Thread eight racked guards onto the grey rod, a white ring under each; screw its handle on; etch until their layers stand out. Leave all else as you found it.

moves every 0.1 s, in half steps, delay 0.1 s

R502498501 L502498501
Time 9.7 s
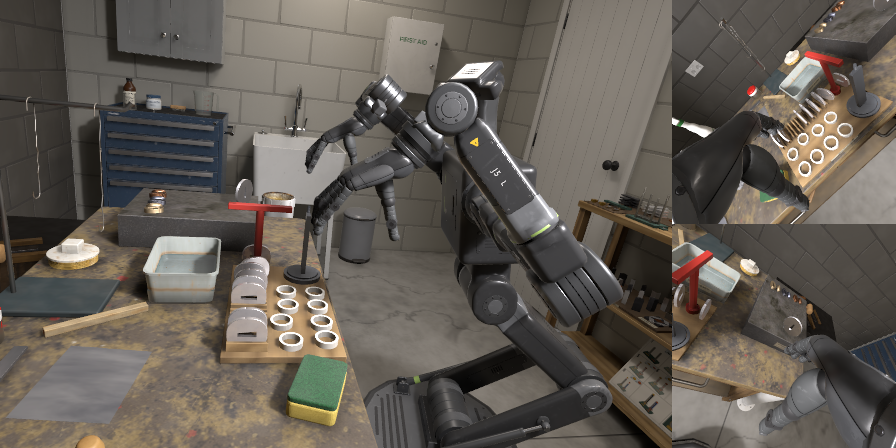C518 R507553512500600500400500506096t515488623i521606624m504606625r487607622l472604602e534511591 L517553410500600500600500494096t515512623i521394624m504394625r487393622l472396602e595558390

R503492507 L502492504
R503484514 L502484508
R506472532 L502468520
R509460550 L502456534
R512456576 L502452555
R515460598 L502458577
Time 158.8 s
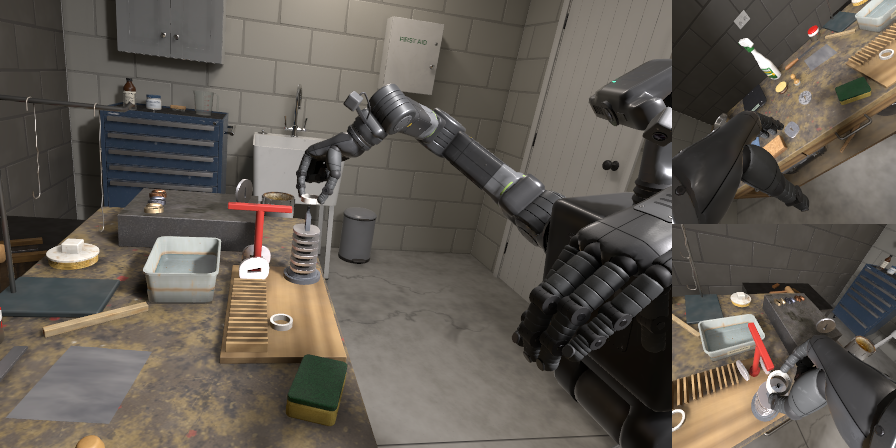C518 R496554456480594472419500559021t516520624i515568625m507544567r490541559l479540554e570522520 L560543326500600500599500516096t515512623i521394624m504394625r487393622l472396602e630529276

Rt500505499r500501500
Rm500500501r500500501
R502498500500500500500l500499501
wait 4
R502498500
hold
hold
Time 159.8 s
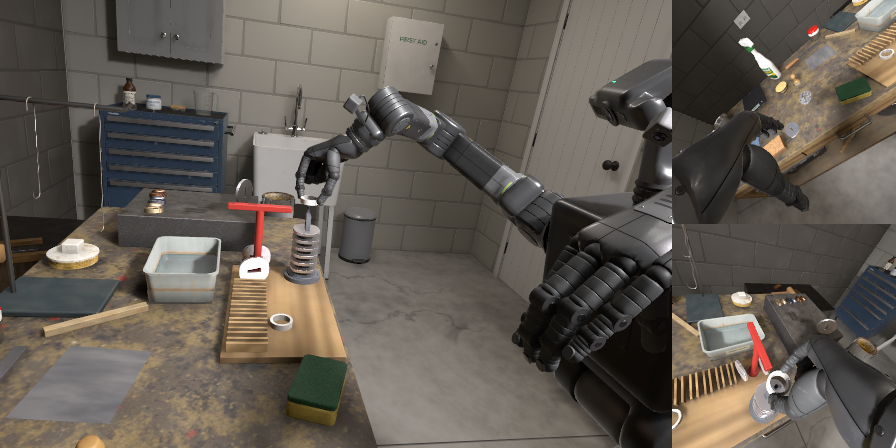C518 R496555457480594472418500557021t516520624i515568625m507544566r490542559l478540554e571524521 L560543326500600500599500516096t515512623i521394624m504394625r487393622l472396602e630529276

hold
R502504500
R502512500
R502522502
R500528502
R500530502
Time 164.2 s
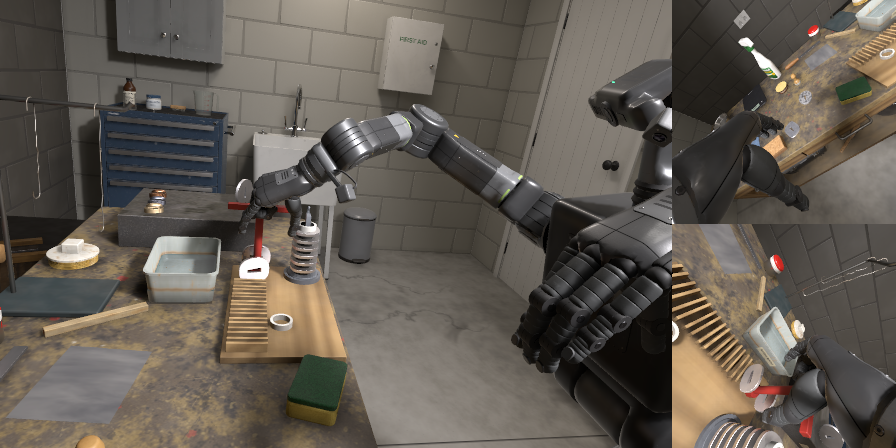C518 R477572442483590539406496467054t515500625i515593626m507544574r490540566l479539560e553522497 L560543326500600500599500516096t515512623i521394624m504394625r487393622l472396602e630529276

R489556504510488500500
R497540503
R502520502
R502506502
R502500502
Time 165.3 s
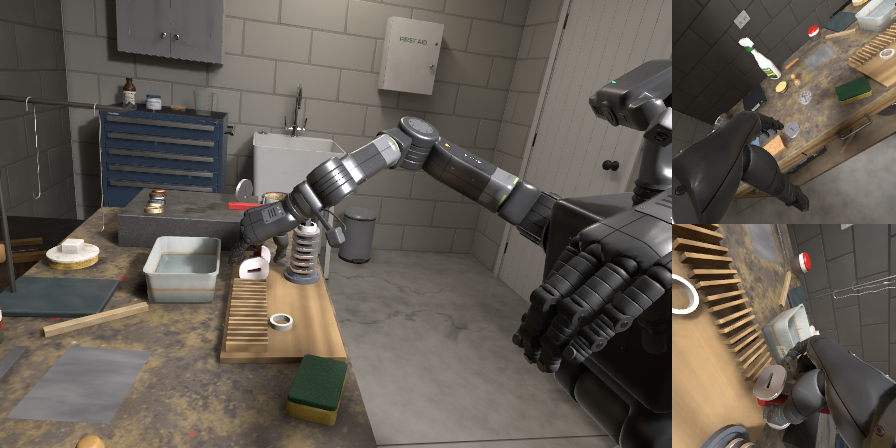C518 R473586443479587545410500457051t515502625i515592626m507544574r490540566l479539560e549528496 L560543326500600500599500516096t515512623i521394624m504394625r487393622l472396602e630529275

R500520502t500510500i500490500
Rt500497500i500494500
Rt501505500i500497500r500500499l500500499
Rt502512499i501491499m500500497r500500497l500500497
Rt502520498i502486498
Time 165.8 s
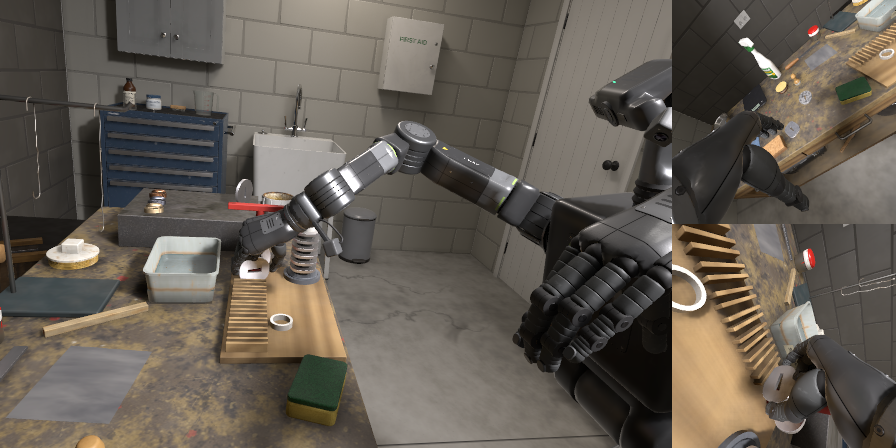C518 R473591443479587545409500458039t515508625i515581626m507544574r490540566l479539560e549530496 L560543326500600500599500516096t515512623i521394624m504394625r487393622l472396602e630529276

Rt502518498m500500497r500500497l501500497
Rt502520497i501483497m500500497r500500497l501501497
Rm500500497
Rm500500497r500500497l500500498
R502496502t502519498m500500497r500501497l500500498
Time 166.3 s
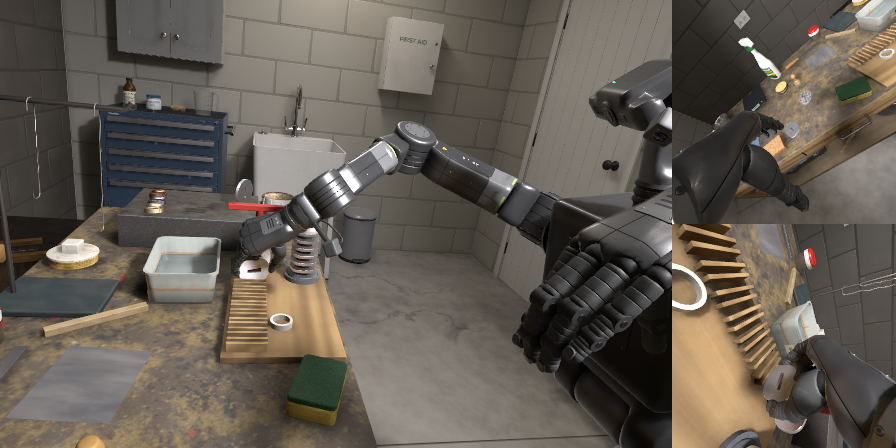C518 R473592443479587545409500458036t515511624i515580625m507544569r490540561l479540555e549530496 L560543326500600500599500516096t515512623i521394624m504394625r487393622l472396602e630529276

R502490502
R502480502m500500497r500501498l500501498e506484499
R502456502
R502434502497502503500m500500497r500501498l500501498
R509416502491508506500
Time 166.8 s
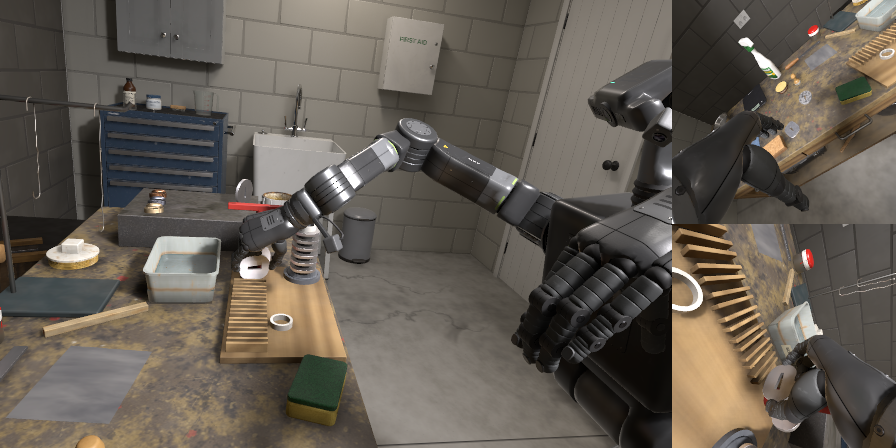C518 R473590444479587545409500458036t516511624i515580625m507544565r490541558l478541553e549528496 L560543326500600500599500516096t515512623i521394624m504394625r487393622l472396602e630529276

R515416503482516510500
R521428504472524514500t500519498m500501499r499502499
R526442505465532520500
R530454506461536521500
R531458503460538523500
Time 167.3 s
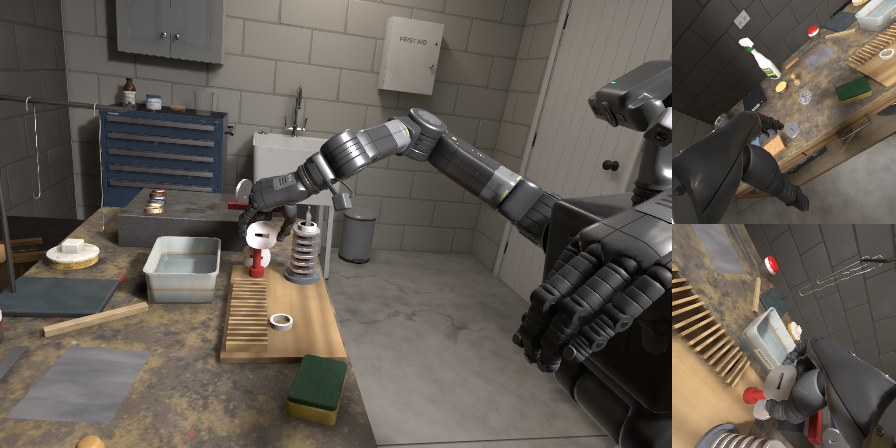C518 R476572444477592533405486473036t516511624i515580625m507545562r490543556l478541551e554523501 L560543326500600500599500516096t515512623i521394624m504394625r487393622l472396602e630529276

R531458503458538523500
R531460503458536523500
R531460503458536521500
R531460503458538521500
R531458503460538521500
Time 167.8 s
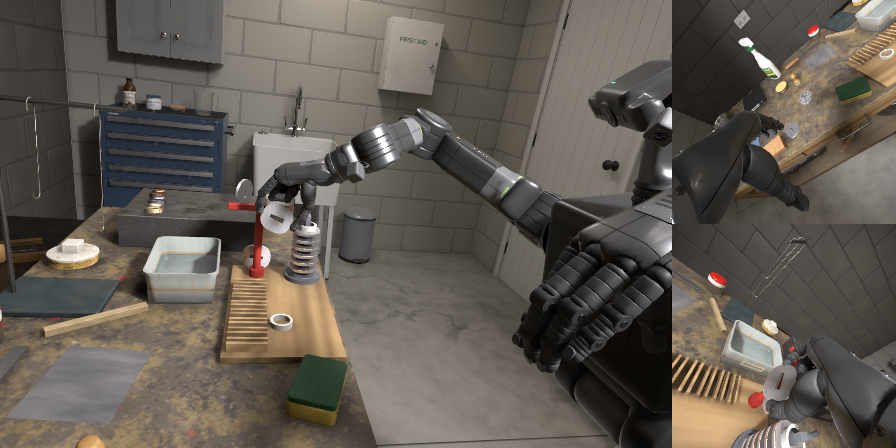C518 R483562443466594508407465511036t515511624i515580625m507545562r490543556l478541551e559523508 L560543326500600500599500516096t515512623i521394624m504394625r487393622l472396602e630529276

R533460503460538523500
R534464505460536523500
R533470509458536521500e508496507
R528478516458536521500
R525486523458538521500
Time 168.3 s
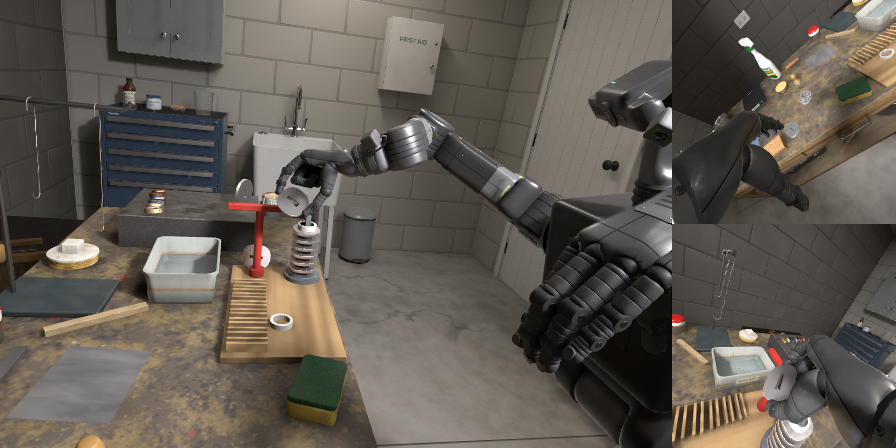C518 R489554444449586490423461551036t515511624i515580625m507545562r490543556l478541551e561523510 L560543326500600500599500516096t515512623i521394624m504394625r487393622l472396602e630529276

R523500530460538521500
R521504532460536521500
R522508536460536521500
R522508536460538523500
R520508535462536523500
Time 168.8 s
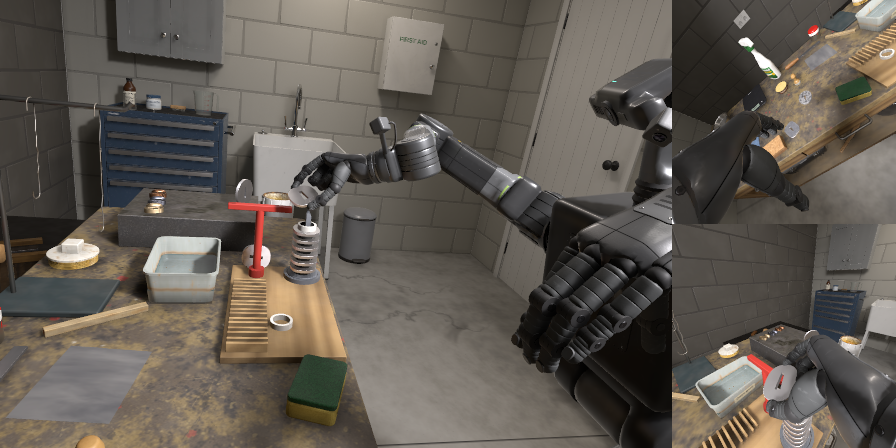C518 R493552449433572481447472580036t515511624i515580625m507545562r490543556l478541551e561527514 L560543326500600500599500516096t515512623i521394624m504394625r487393622l472396602e630529275

R519512531463534520500e499512504
R515516523467528517500e502496498
R512520516472524514500e501486494
R508518509483516508500e498488492
R505514503491510504500e496492493
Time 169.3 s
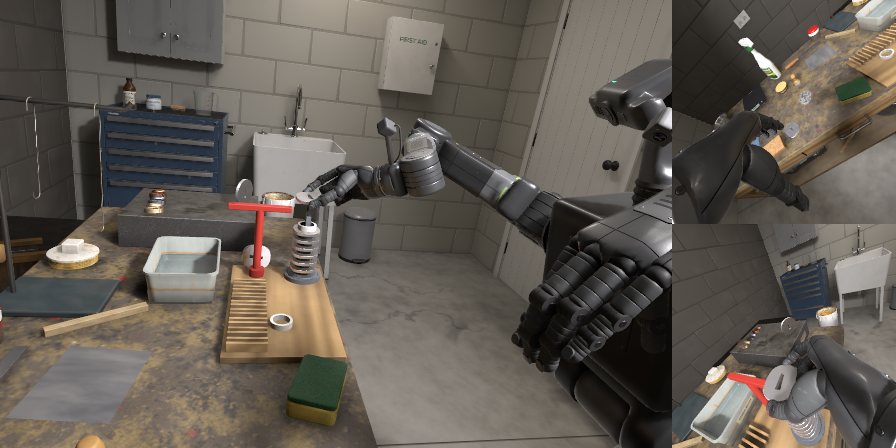C518 R497556457417552483477495597036t514511624i515580625m507545562r490543556l478541551e561528515 L560543326500600500599500516096t515512623i521394624m504394625r487393622l472396602e630529276

R502506502e500494498
hold
hold
R502500500
R502502500e501490496
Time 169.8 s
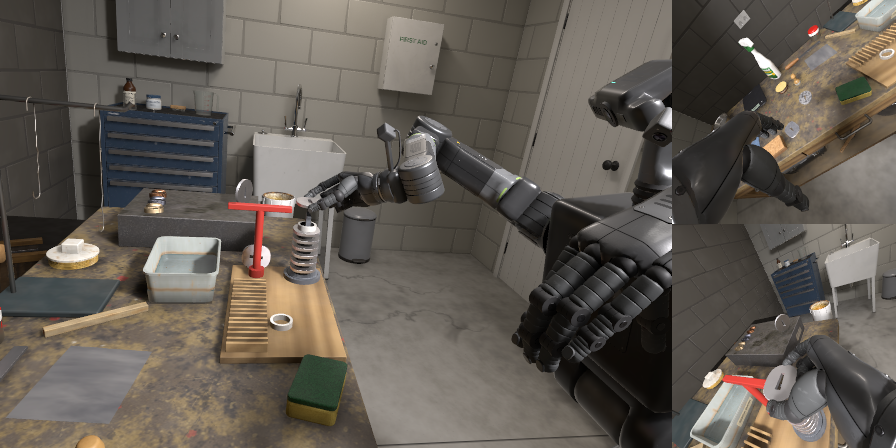C518 R497558457415550484481499598036t514511624i515580625m507545562r490543556l478541551e561527514 L560543326500600500599500516096t515512623i521394624m504394625r487393622l472396602e630529276

R502510498498500498500e501488494
R502514500e500490492
R502516500e499494494
R502512502500500500500e497502497
R502506502e498504500
